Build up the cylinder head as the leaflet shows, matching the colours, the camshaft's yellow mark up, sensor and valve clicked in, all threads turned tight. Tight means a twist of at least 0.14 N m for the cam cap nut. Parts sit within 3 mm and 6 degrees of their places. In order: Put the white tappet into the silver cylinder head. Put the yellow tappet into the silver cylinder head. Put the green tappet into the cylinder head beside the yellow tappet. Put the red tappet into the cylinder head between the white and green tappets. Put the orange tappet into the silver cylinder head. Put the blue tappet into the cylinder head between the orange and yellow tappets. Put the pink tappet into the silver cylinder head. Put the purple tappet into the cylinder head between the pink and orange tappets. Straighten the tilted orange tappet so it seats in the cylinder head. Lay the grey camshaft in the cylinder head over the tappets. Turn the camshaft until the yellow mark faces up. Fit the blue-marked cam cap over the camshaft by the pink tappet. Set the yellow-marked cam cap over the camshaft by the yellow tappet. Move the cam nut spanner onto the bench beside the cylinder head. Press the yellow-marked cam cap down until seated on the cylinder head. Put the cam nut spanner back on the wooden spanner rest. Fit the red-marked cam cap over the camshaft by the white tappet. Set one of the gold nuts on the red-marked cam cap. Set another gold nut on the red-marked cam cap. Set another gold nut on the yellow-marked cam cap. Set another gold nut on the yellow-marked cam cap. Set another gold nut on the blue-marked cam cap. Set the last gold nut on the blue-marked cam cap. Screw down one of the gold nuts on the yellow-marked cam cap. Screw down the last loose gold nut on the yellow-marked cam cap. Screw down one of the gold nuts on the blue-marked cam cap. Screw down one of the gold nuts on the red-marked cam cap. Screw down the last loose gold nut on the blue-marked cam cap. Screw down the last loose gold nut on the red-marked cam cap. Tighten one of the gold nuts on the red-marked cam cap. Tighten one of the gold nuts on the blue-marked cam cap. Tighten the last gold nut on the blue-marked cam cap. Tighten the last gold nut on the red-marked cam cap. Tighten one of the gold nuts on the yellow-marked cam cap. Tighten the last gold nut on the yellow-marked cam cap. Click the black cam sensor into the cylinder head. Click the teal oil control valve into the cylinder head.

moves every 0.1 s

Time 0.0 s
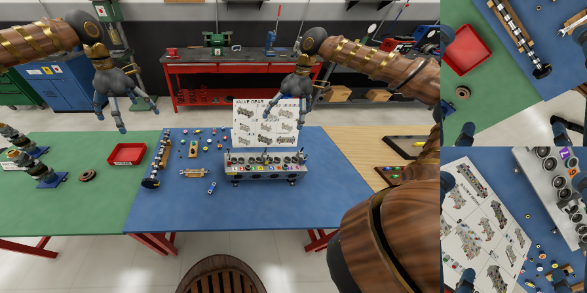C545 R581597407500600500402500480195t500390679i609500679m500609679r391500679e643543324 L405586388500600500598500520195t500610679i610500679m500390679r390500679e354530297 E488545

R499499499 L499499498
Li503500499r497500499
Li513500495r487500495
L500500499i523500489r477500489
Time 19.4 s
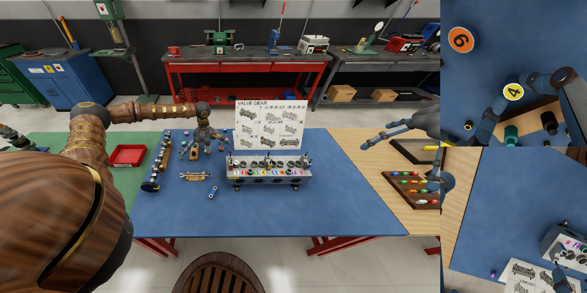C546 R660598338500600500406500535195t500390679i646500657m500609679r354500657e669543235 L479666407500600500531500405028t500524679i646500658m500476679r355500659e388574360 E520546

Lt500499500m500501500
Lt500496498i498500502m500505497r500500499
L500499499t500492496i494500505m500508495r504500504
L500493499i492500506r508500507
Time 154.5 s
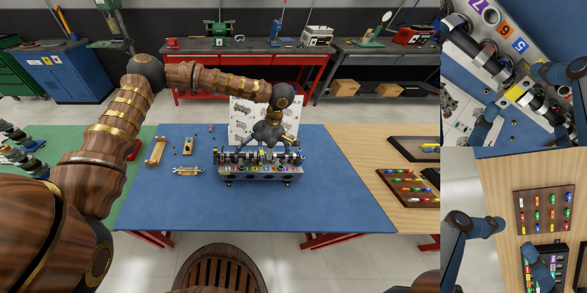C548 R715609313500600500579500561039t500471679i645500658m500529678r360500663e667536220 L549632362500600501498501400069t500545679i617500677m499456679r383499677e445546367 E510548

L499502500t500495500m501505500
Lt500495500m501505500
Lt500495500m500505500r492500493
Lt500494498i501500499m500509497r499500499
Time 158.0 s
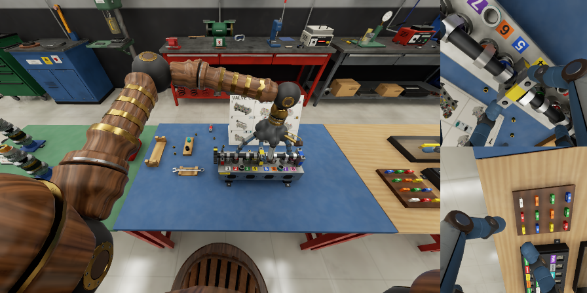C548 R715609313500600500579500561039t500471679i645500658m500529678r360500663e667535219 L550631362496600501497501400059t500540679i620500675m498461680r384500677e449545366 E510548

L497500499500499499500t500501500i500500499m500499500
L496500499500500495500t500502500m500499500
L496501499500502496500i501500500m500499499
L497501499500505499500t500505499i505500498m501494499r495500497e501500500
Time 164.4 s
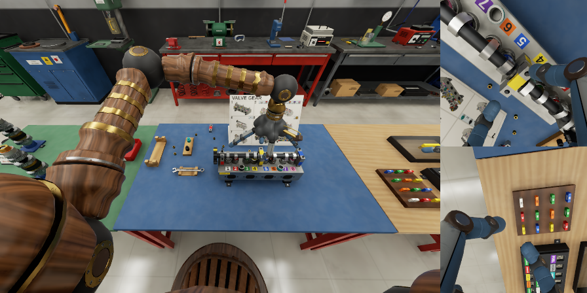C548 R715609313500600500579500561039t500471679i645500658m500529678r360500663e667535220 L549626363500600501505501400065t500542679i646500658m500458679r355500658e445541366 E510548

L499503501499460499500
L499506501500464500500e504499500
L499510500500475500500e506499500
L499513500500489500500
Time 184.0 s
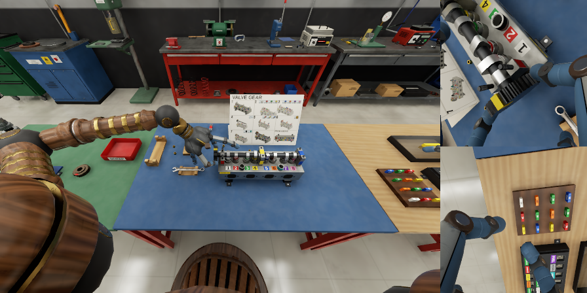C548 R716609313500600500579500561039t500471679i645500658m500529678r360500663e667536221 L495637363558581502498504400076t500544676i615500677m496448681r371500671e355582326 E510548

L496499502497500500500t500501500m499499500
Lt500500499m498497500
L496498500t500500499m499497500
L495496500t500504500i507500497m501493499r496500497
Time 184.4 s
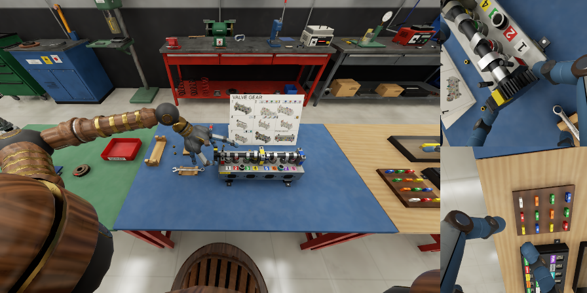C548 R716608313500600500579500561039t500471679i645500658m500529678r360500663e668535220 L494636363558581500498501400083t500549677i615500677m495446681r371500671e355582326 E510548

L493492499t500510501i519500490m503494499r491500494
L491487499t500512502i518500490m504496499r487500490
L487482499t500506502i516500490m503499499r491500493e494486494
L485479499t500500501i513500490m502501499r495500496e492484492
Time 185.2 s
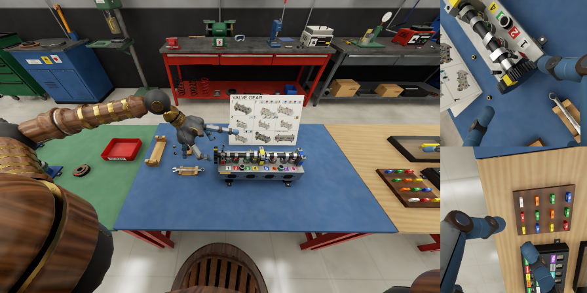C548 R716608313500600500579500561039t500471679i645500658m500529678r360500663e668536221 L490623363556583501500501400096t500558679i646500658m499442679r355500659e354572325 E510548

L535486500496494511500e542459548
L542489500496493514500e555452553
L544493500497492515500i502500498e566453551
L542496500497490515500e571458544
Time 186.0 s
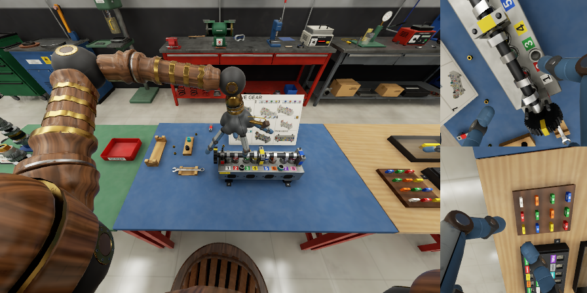C548 R716608313500600500579500561039t500471679i645500658m500529678r360500663e667535220 L524620364515599501526496404096t500558679i644500659m499442679r354500658e410538360 E510548

L546505503500492512500e577510519
L547508504500493510500
L540510504501496506500
L531509504
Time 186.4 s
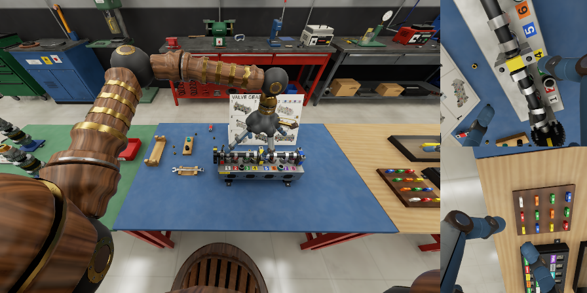C548 R715609313500600500579500561039t500471679i645500658m500529678r360500663e666535220 L543623366499600500536500407096t500558679i644500659m499442679r354500658e439541366 E510548

L519509503
L510508501
L503504500
L500501500
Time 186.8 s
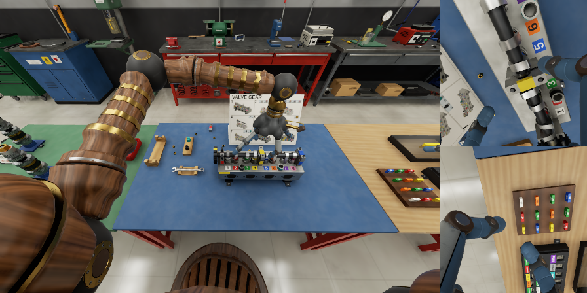C548 R715608313500600500579500561039t500471679i645500658m500529678r360500663e667535219 L550626367500600501536501407096t500558679i644500659m499442679r354500658e446544366 E510548

hold
hold
L498502500
L498506500e502504501
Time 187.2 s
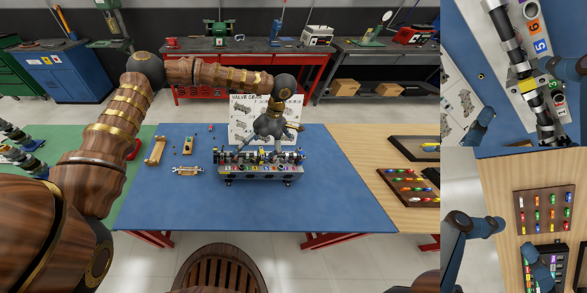C548 R715608313500600500579500561039t500471679i645500658m500529678r360500663e667535220 L550627367500600501536501407096t500558679i644500659m499442679r354500658e445545367 E510548

L498511500e503505501
L497514500e503507501
L497513500
L498508500
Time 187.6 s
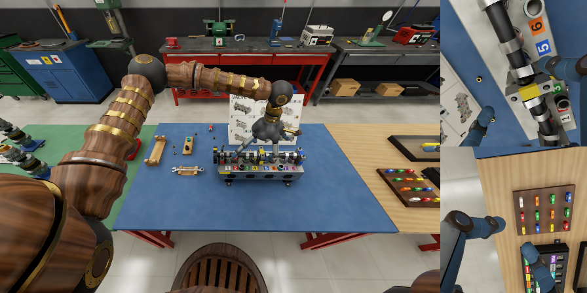C548 R715608313500600500579500561039t500471679i645500658m500529678r360500663e667535220 L549633368500600501536501407096t500558679i644500659m499442679r354500658e445547367 E510548

L497504500
L495501500
L494499500
L494499500
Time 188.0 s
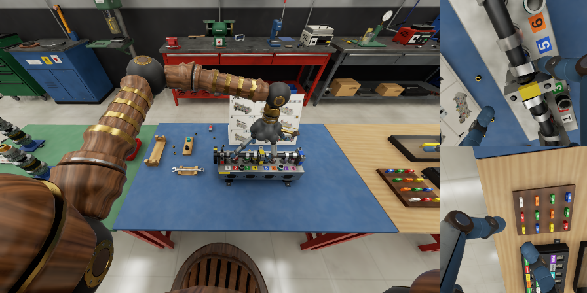C548 R715608313500600500579500561039t500471679i645500658m500529678r360500663e667535220 L548634368500600501536501407096t500558679i644500659m499442679r354500658e444548367 E510548

L494499500
L494499500
L493499500
L492500500t500498500
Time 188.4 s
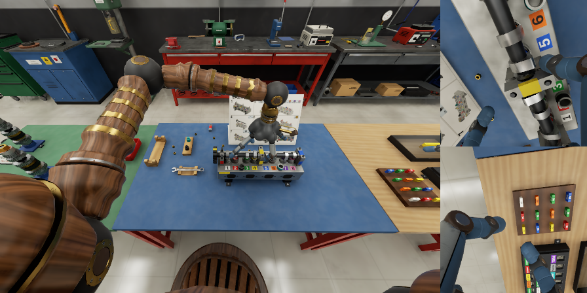C548 R715608313500600500579500561039t500471679i645500658m500529678r360500663e666535220 L546633368501600501537501407099t500560679i644500659m499442679r354500658e442548367 E510548

L491500500
L490500500t500496499
L489500500t500494499
L488500500t500493499
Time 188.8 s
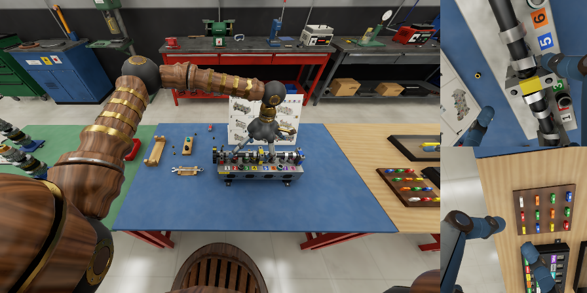C548 R715609313500600500579500561039t500471679i645500658m500529678r360500663e666535219 L545633369502600501539501408101t500563680i644500659m499442679r354500658e440548367 E510548

Lt500491499
Lt500489498
Lt500488498
Lt500487498
Lt500486497
L489501500t500485497
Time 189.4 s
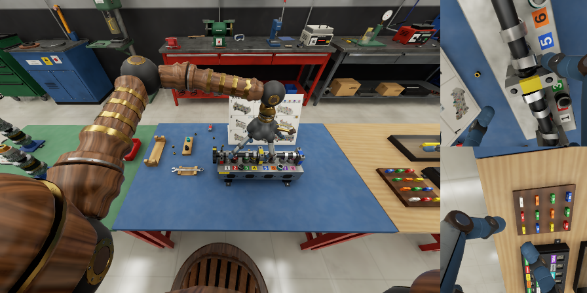C548 R714608313500600500579500561039t500471679i645500658m500529678r360500663e666535219 L545633369502600501540500408101t500563680i644500659m499442679r354500658e439548367 E510548

L488501501t500484497
L487500502t500483497
L487500502t500482496
Lt500480496
Lt500479496
Lt500478495
Lt500477495
L487501502500506502500t500476495
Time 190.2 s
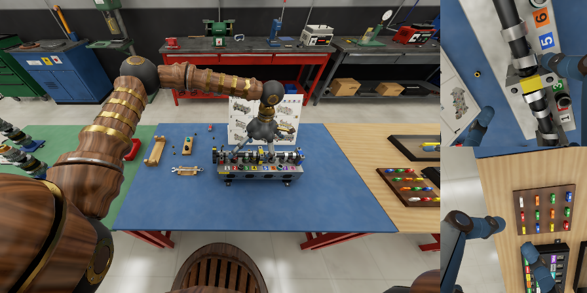C548 R714609313500600500579500561039t500471679i645500658m500529678r360500663e665535220 L544633369502600501541500409102t500563680i644500659m499442679r354500658e438548367 E510548

L486501502t500475494
L485500502t500474494
L484500502t500473493
L484501503
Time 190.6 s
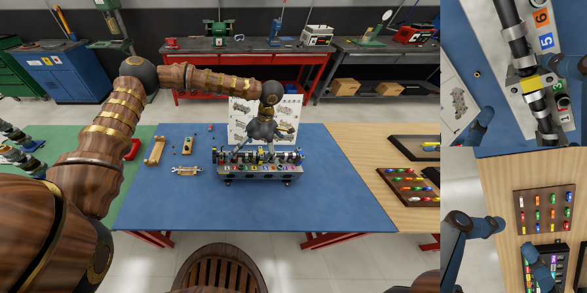C548 R714609313500600500579500561039t500471679i645500658m500529678r360500663e665535220 L544633369503600501541500409101t500563680i644500659m499442679r354500658e437548367 E510548

L483501503t500472492e500499500
Lt500471492e499498500
L482501503t500470492
L481501504t500469491
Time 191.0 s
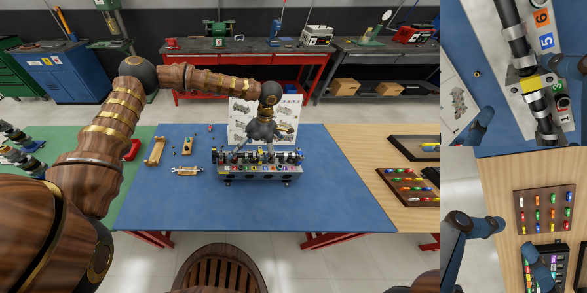C548 R714609313500600500579500561039t500471679i645500658m500529678r360500663e665535220 L544634370503600501542500409101t500563680i644500659m499442679r354500658e436548367 E510548

Lt500468491
Lt500467490
Lt500466490
Lt500465489
Lt500464489
Lt500464488
Lt500463488
Lt500462488
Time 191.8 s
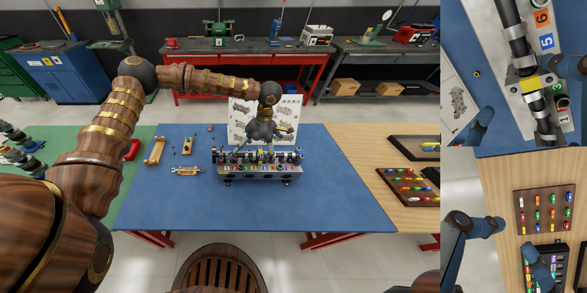C548 R714609313500600500579500561039t500471679i645500658m500529678r360500663e665535220 L544634370503600501543499409100t500562679i644500659m499442679r354500658e436548367 E510548

hold
Lt500463487
Lt500463487
hold
hold
hold
hold
hold
Lt500463487
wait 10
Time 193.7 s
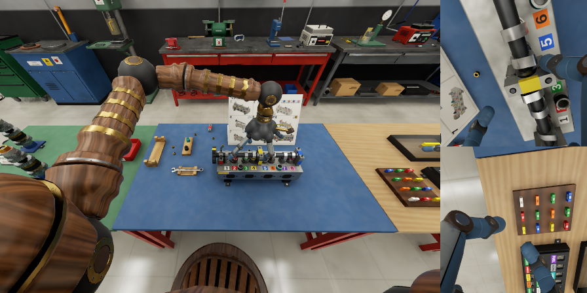C548 R714609313500600500579500561039t500471679i645500658m500529678r360500663e665535220 L544634369503600501542499409099t500561679i644500659m499442679r354500658e436548367 E510548

hold
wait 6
L485500503
L490500501
L494500501t500464487
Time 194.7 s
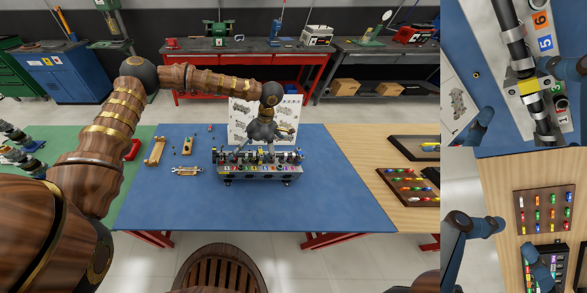C548 R714609313500600500579500561039t500471679i645500658m500529678r360500663e665535220 L545634369503600501542499409095t500556678i644500659m499442679r354500658e438548368 E510548

L497500501
L499500501t500470488
L501500501t500476490
L499501502t500480492e510498499
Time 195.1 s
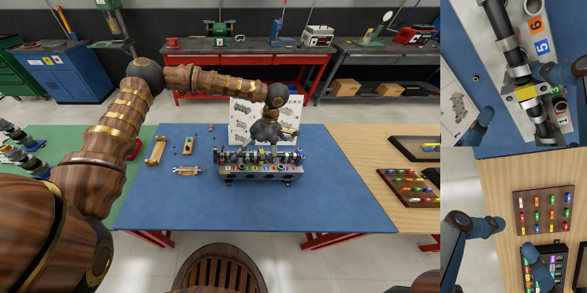C548 R715609313500600500579500561039t500471679i645500658m500529678r360500663e666535220 L548634367501600501538500408083t500545675i644500659m499442679r354500658e443549368 E510548

L498501503t500484494e506498499
Lt500488496
L496500505t500491497
L494500505t500494499
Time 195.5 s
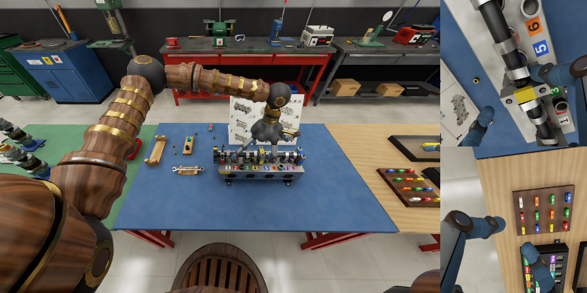C548 R715608313500600500579500561039t500471679i645500658m500529678r360500663e667535220 L549634367501600500536500407081t500543675i644500659m499442679r354500658e444547367 E510548

L493500505t500496499
L491501505t500498500
L490502504t500499500
L489502503t500499500
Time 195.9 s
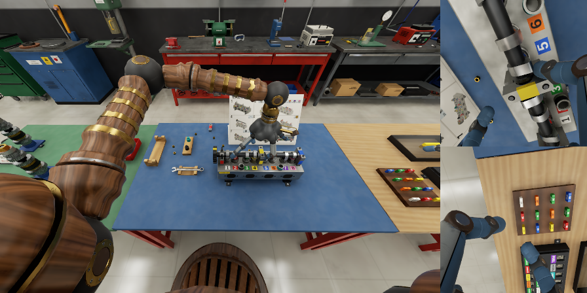C548 R715608313500600500579500561039t500471679i645500658m500529678r360500663e666535220 L547633368501600500537500407088t500550677i644500659m499442679r354500658e442548367 E510548

L487502503t500499500
L486502502t500499500
L485502501t500498500
L484503500
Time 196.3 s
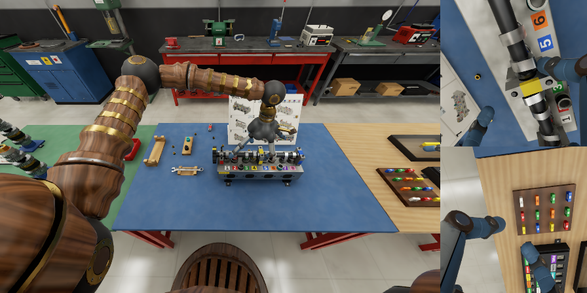C548 R715608313500600500579500561039t500471679i645500658m500529678r360500663e666535219 L545633369502600500539499408095t500557679i644500659m499442679r354500658e439548367 E510548

L484503500t500495499
L483504499t500494499
L482504498
L481504498t500491499
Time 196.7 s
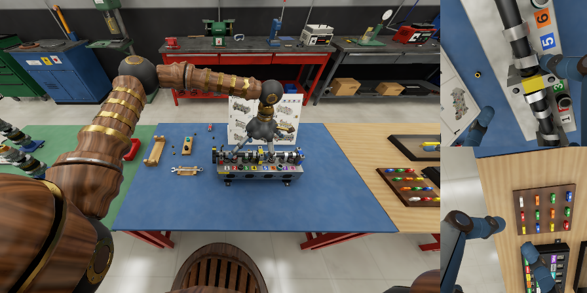C548 R714608313500600500579500561039t500471679i645500658m500529678r360500663e665534219 L544633370503600500542499409099t500561679i644500659m499442679r354500658e437548367 E510548

L480504498
Lt500488498
Lt500486498
Lt500485497
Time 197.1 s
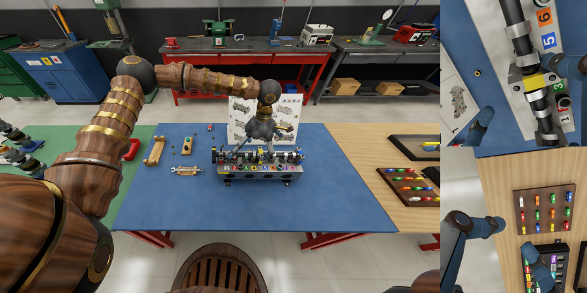C548 R714608313500600500579500561039t500471679i645500658m500529678r360500663e665534219 L543633370504600500544499410101t500563680i644500659m499442679r354500658e435548367 E510548

Lt500484497
Lt500483497
L487504496t500482497
L491503495t500481496
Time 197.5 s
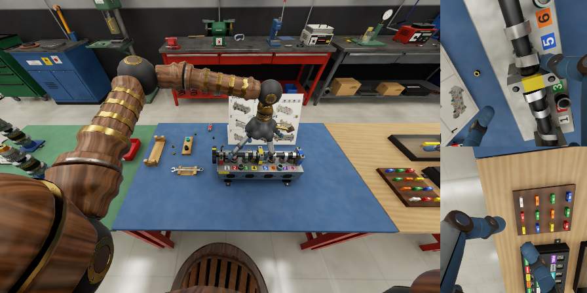C548 R714608313500600500579500561039t500471679i645500658m500529678r360500663e665534219 L544633369503600500543499410099t500560679i644500659m499442679r354500658e436548367 E510548

L495502495t500481496
L498501496e515497500
L501500496
L503500497
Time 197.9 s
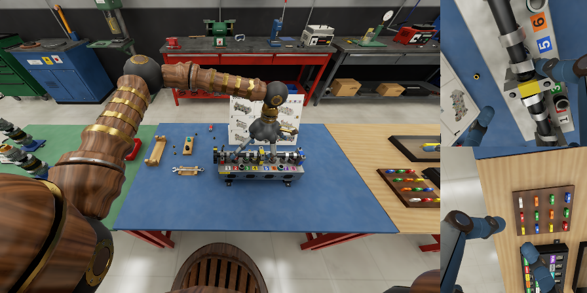C548 R715608313500600500579500561039t500471679i645500658m500529678r360500663e666535219 L547633368501600501539500408090t500552678i644500659m499442679r354500658e442547367 E510548

L503500498t500490497
L503500498t500494498
L502500499t500497499
Lt500499500
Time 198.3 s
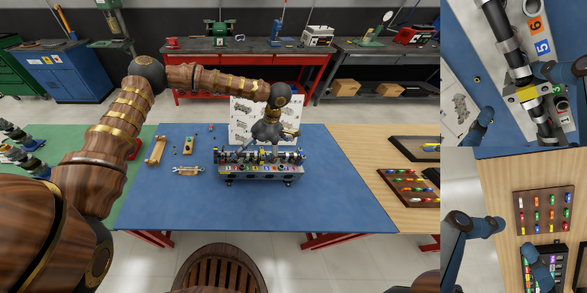C548 R715608313500600500579500561039t500471679i645500658m500529678r360500663e667535220 L549634367500600501536501407086t500548677i644500659m499442679r354500658e445548367 E510548

L499500501t500502501
L499501501t500504501
Lt500505501
Lt500505501
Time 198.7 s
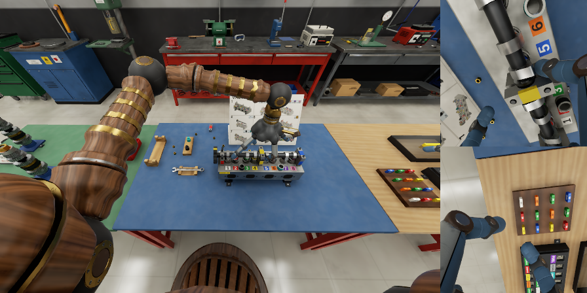C548 R715608313500600500579500561039t500471679i645500658m500529678r360500663e667535220 L549634368500600501536501407091t500553678i644500659m499442679r354500658e445548367 E510548

L498500499t500505501
Lt500504501
hold
hold
L498498498
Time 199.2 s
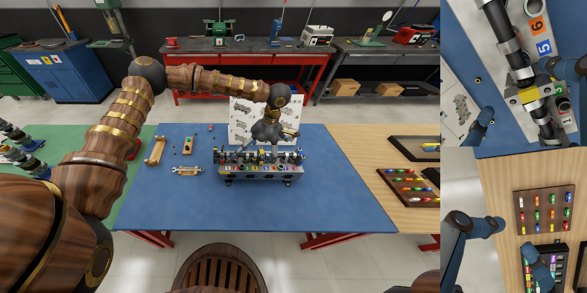C548 R715608313500600500579500561039t500471679i645500658m500529678r360500663e667535220 L549634368500600501536501407095t500557679i644500659m499442679r354500658e445548367 E510548

L496497498
L495498499
L494499500
L494499500
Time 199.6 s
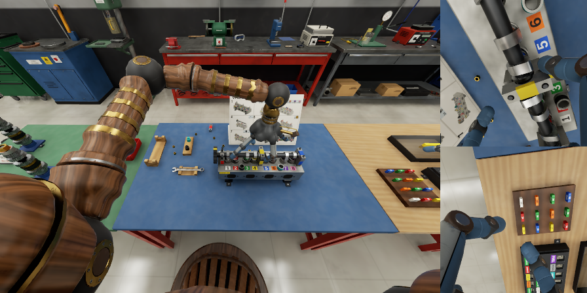C548 R715608313500600500579500561039t500471679i645500658m500529678r360500663e667535220 L547634368501600501536501407097t500559679i644500659m499442679r354500658e443548367 E510548

L493499501
L492499501t500499499
L490499501t500497499
L489499501
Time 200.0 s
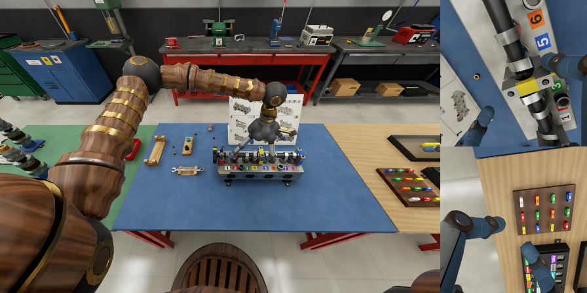C548 R715609313500600500579500561039t500471679i645500658m500529678r360500663e666535220 L545634368501600501537500407102t500564680i644500659m499442679r354500658e441548367 E510548

L489499502t500493499
L490499503t500490498
L492499503t500487498
L494499504t500486498
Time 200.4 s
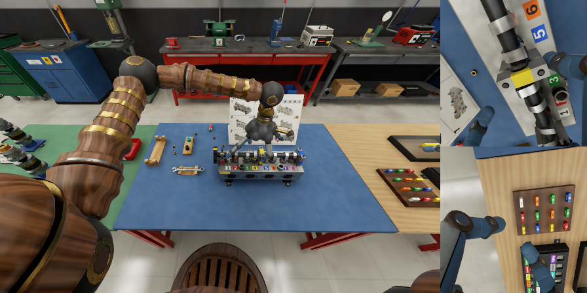C548 R715608313500600500579500561039t500471679i645500658m500529678r360500663e667535220 L543633368501600501536500407104t500565680i644500659m499442679r354500658e439548367 E510548

L494499504t500485498
L493499504t500483497
L493499504t500482497e499496499
L493498505t500480496e499495499
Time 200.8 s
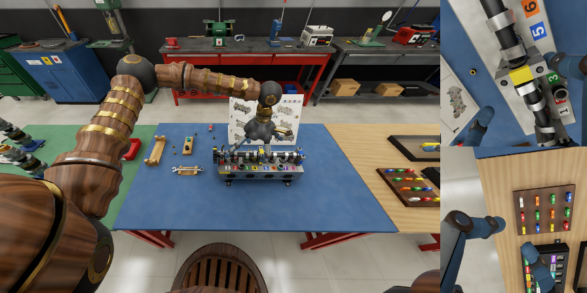C548 R715608313500600500579500561039t500471679i645500658m500529678r360500663e667535220 L542633368501600500536500407103t500565680i644500659m499442679r354500658e437547367 E510548

L492498505t500479496e499499500
L492499506t500478496
L492499506t500477495
L492499506t500476495
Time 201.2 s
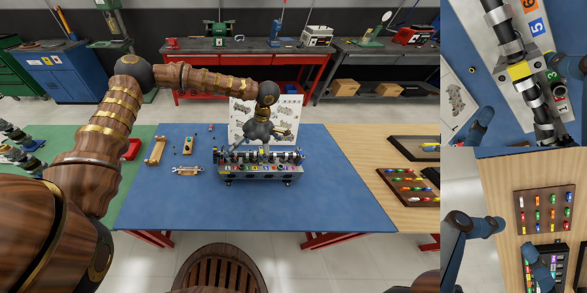C548 R715609313500600500579500561039t500471679i645500658m500529678r360500663e666535220 L540633369501600500536500407102t500564680i644500659m499442679r354500658e436547367 E510548

L492498507t500474494
Lt500475494
Lt500496499
Lt500500501r499499499
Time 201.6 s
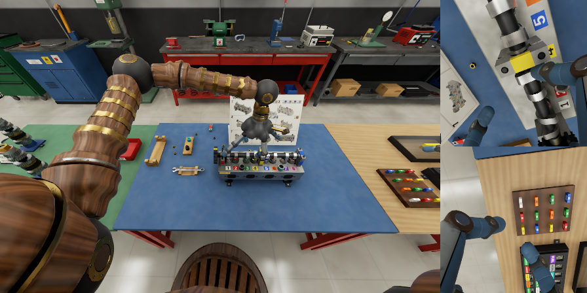C548 R715608313500600500579500561039t500471679i645500658m500529678r360500663e667535220 L539632370500600500536500407083t500545676i644500659m499442679r355500658e435547367 E510548

Lt500503501
Lt500505502
L499497500t500507502
L499491500t500508502
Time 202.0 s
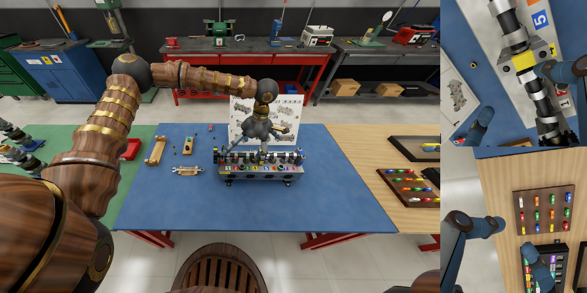C548 R715608313500600500579500561039t500471679i645500658m500529678r360500663e667535220 L539631370500600501536500407089t500551678i644500659m499442679r354500657e435546367 E510548

L500486499t500507501
L502484498t500505501
L506486498500501500500
L511489498500502500500
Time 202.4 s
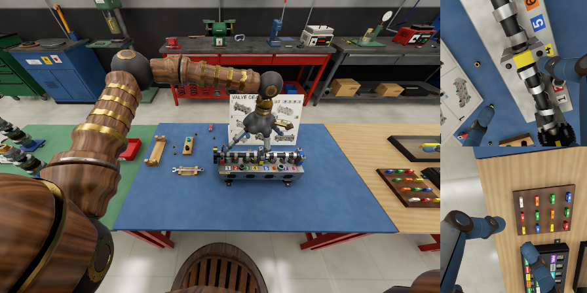C548 R715608313500600500579500561039t500471679i645500658m500529678r360500663e667535220 L541626370500600501535501406095t500557679i644500659m499442679r354500657e436544366 E510548

L515494498500505500500t500501500e519498500
L516498497500508500500
L516499496500509500500
L515500496500509500500
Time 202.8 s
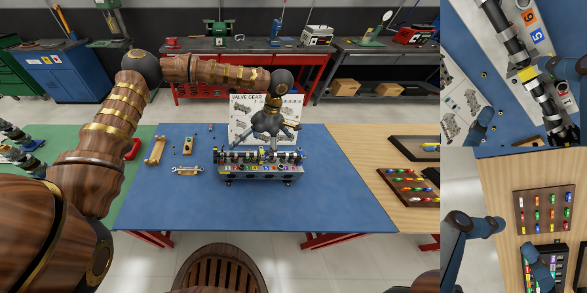C548 R715608313500600500579500561039t500471679i645500658m500529678r360500663e667535220 L548624369500600500524500403096t500558679i644500659m499442679r354500657e443543366 E510548

L512504497501506500500
L509509498501503499500
L504514499
L500516499e506507501
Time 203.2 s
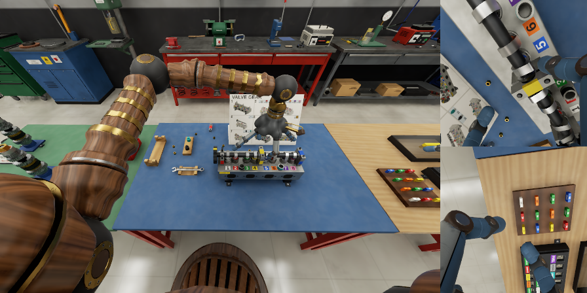C548 R715608313500600500579500561039t500471679i645500658m500529678r360500663e667535220 L552629368500600501519501402096t500558679i644500659m499442679r354500657e447547367 E510548

L499514499500500500500e505506501
L499510499
L499506499
hold
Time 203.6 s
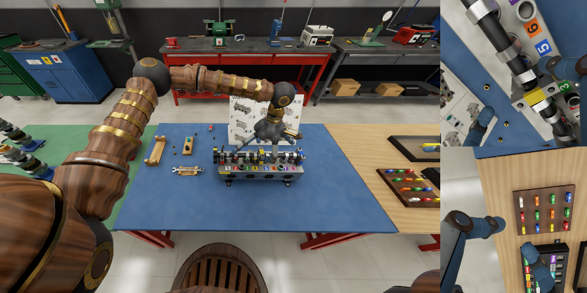C548 R715609313500600500579500561039t500471679i645500658m500529678r360500663e667535220 L552634368500600501519501402096t500558679i644500659m499442679r354500657e448549367 E510548

hold
hold
L496499501
L494500503
L493500502
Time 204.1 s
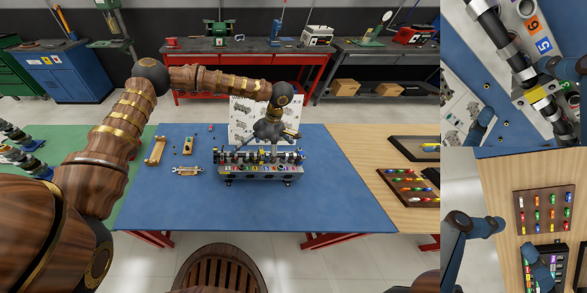C548 R715609313500600500579500561039t500471679i645500658m500529678r360500663e667535220 L551634369500600501519501402096t500558679i644500659m499442679r354500657e447549367 E510548

L494500500
L494499500
L493499500
L492499499
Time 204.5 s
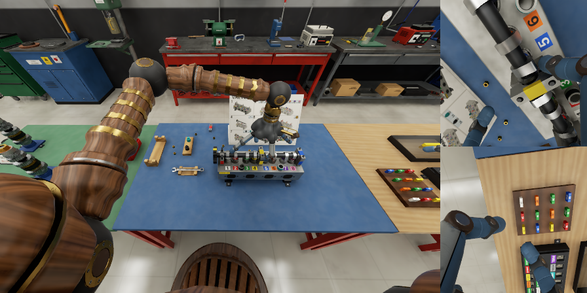C548 R715609313500600500579500561039t500471679i645500658m500529678r360500663e666535220 L549634370501600501520501402097t500559679i644500659m499442679r354500657e444549367 E510548

L490499499
L489499500
L487499500t500498499
L486499499t500496499
